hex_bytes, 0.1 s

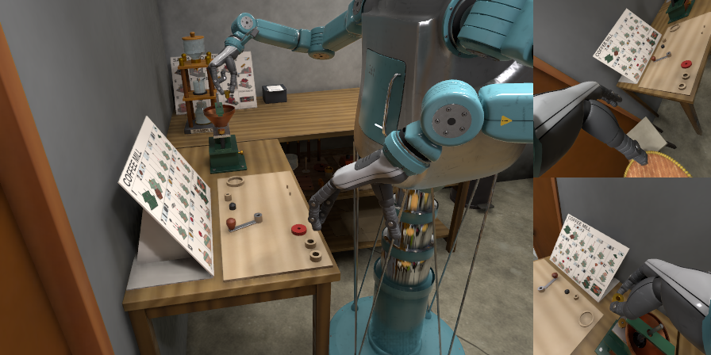R -142 295 1193, 16 91 -38, -92 0 -39, 7, tips 15 31 124, 15 62 126, 7 45 63. L 121 347 498, 0 100 0, 93 0 -36, 96, tips 15 12 123, 21 -106 124, 4 -106 125. Base. Camera 588, -2 46 89, 100 5 0

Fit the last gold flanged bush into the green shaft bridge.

72A80D7137FB80982FFFF800800800800800800800800800800800800800800800000800800800800800800800800800800800800
